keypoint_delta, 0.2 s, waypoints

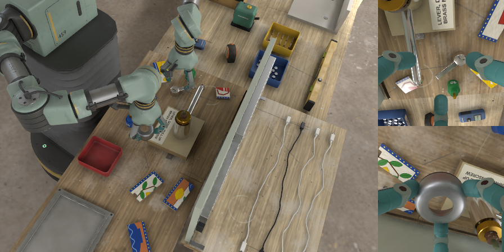R -47 1007 598, 0 100 0, 56 0 83, 51, tips 0 -35 146, 30 17 146, -28 16 146. L 61 996 799, 0 100 0, -100 0 -1, 63, tips 0 39 146, 34 -20 146, -34 -20 146. Base. Camera 1201, 8 85 52, 100 -9 0

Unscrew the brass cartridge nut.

R483565488508499511491499487t500529488i465480481m532481482 L510499432496501504505501496t500499500i500500500m499500500 B500500500
